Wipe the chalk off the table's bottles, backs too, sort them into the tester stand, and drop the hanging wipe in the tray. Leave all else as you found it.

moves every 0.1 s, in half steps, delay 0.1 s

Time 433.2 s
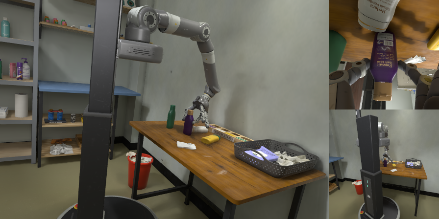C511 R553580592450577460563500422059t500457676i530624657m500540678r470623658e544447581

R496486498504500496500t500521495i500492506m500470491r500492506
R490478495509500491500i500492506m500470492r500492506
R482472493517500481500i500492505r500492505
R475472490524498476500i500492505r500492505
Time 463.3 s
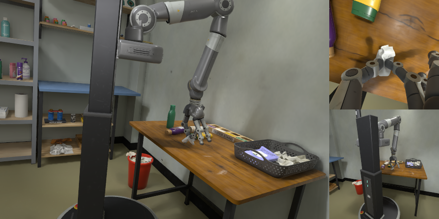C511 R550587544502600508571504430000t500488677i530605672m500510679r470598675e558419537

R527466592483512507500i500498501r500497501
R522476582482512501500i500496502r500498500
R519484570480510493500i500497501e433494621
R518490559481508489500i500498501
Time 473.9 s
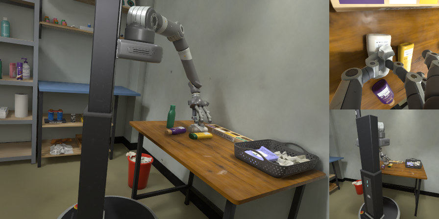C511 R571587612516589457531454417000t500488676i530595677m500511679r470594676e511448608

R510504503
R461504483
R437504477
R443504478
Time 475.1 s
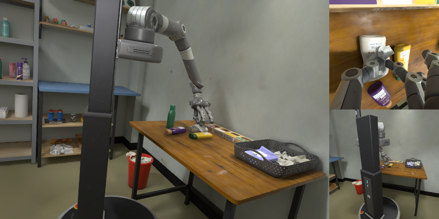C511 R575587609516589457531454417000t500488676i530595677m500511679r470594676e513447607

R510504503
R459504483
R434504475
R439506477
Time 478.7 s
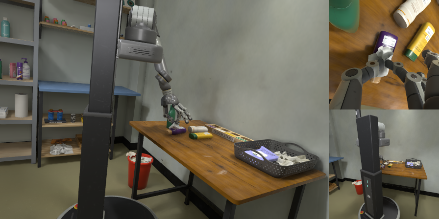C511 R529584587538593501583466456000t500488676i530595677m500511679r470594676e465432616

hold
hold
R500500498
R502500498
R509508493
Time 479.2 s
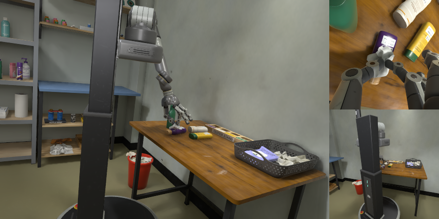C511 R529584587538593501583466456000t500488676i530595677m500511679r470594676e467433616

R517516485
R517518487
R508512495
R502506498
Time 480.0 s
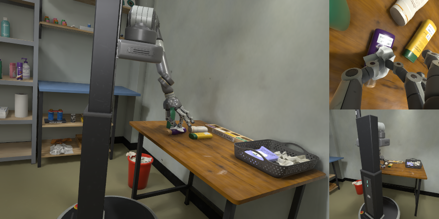C511 R532587585538593501583467456000t500488676i530595677m500511679r470594676e471437617

R492480497
R482472495
R469468492e462474493
R457472489
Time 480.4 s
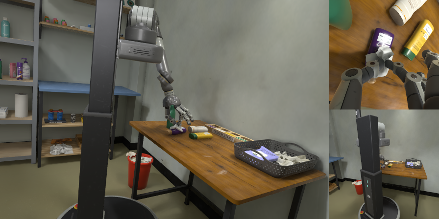C511 R531583584538593501583466456000t500488676i530595677m500511679r470594676e469433616

R453482488
R459494489
R478506494
R500514500
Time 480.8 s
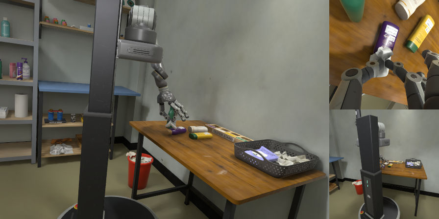C511 R522579582538593501583466456000t500488676i530595677m500511679r470594676e459429615

R520518503
R530518506
R528514506
R522512506
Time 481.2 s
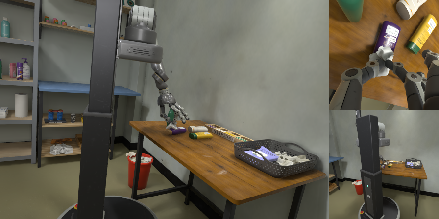C511 R524583582538593501583466456000t500488676i530595677m500511679r470594676e463433616

R530514506e522518504
R539518509
R529518508
R514514503
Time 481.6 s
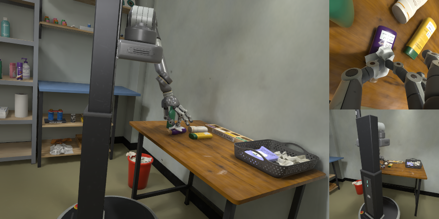C511 R531586584538593501583466456000t500488676i530595677m500511679r470594676e469436617

R504506500
hold
hold
hold
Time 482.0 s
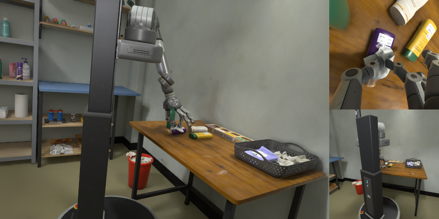C511 R532587584537593501583467456000t500488676i530595677m500511679r470594676e471437617

R500498500
R498490500
R492480497
R482470495t500516493i500499500m500474488r500499501
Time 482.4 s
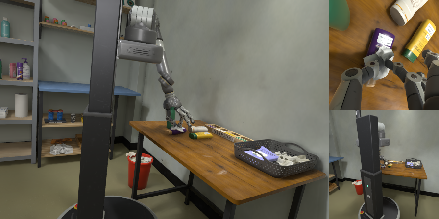C511 R532587584537593501583467456000t500488676i530595677m500511679r470594676e471436617

R469468492t500511496m500482493
R457472489
R453484488m500482492e446486496
R457496489i500501500r500501500
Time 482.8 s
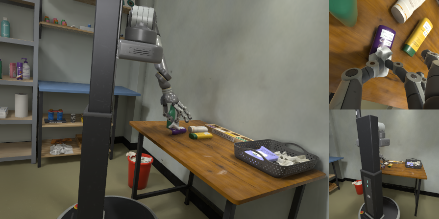C511 R527581583538593501583466456000t500488677i530593677m500511679r470594677e465429615

R478506494
R502512500
R520518503
R530518506
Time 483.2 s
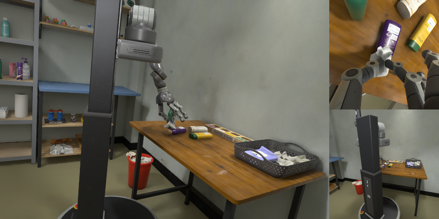C511 R521581581538593501583466456000t500488677i530595677m500511680r470595677e459431615

R526514506
R522512506
R530514506
R539518511e530520504
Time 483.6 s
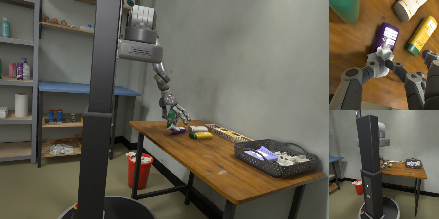C511 R526584583538593501583466456000t500488677i530595677m500511680r470595677e465434616

R531518508e522518504
R514512503e510512503
R504506500e502506502
R502506500t500513494m500479490e500504502
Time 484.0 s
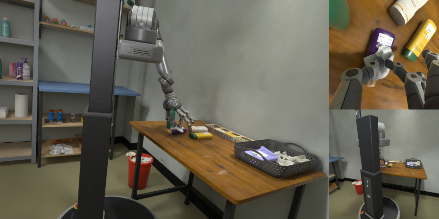C511 R532587584537593500583467456000t500488676i530595677m500511680r470595677e470437617

Rt500515493m500476488
Rt500516493m500473487
Rt500518492m500471485
R502500502496496504500t500520491m500468483
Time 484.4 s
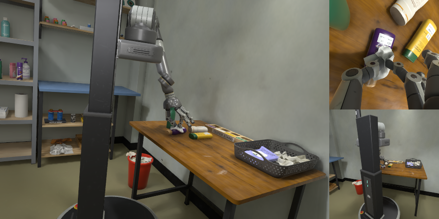C511 R532587584537593501583467456000t500489676i530595677m500511680r470595677e471437617

R502492504489492511500t500521490m500467482
R502490506487490517500
R504494506485488519500t500519491m500469484
R506500504487488515500t500521490m500467482
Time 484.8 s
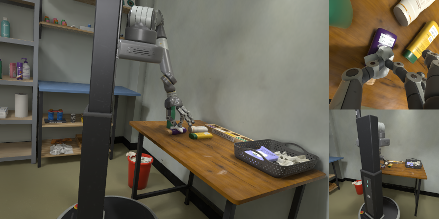C511 R533586585532595497587469461000t500489676i530595677m500511680r470595677e479431615

R506504502491492511500
R506506500t500518492m500471485
R504508500498498502500t500512494i500499500m500479490r500499500
Rt500511496m500482492
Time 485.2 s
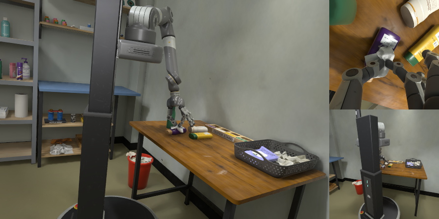C511 R534587586523597491592475470000t500489676i530595677m500511680r470595677e491427612

R500502500
Rt500513494i500501500m500479490
Rt500511495m500480491
Rt500514494m500477489r500501499
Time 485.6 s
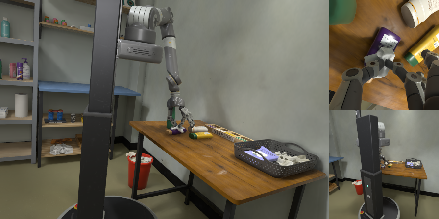C511 R534587586523597491592475471000t500488676i530593677m500511680r470593677e491427612

R505502512t500516493m500473487
R514504533t500518492m500471485
R529504548t500520491m500468483
R542504553t500520490m500467482
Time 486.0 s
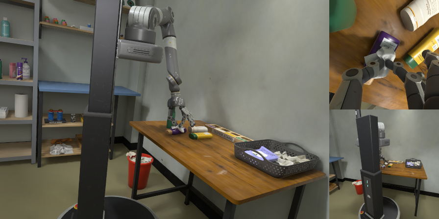C511 R535587589523597491592475471000t500489676i530595677m500511680r470594676e493427611

R522504526
R483504483
R453502454t500520490
R446502446
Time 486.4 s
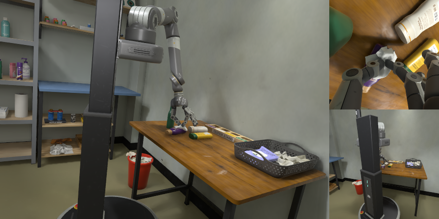C511 R539588593522597491593476471000t500489676i530595677m500511680r470594676e496426610

R476504474
R519504517
R545504543
R552504552
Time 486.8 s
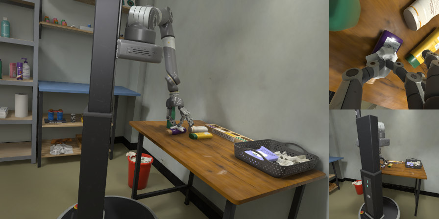C511 R534587589523597491592475471000t500489676i530595677m500511680r470594676e492427611

R524504526
R483504483
R453502454e455512517
R448502446e442516520
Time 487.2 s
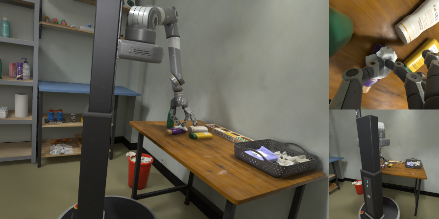C511 R539588593522597491593476471000t500489676i530595677m500511680r470594676e497426610

R476504474e469512512
R517504515e514500497
R543504541e543494487
R547504546e545494485
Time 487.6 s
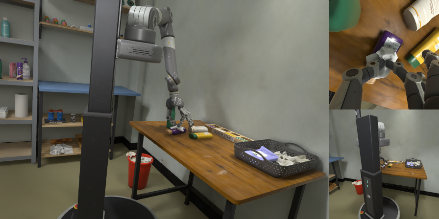C511 R534588589523597491592475471000t500489676i530595677m500511680r470594676e492427612

R534498531e535494487
R518490507e517490491
R513494493t500518492m500471485r500500501e510494495
R515504489t500512495i500499500m500479490r500499501e514506497
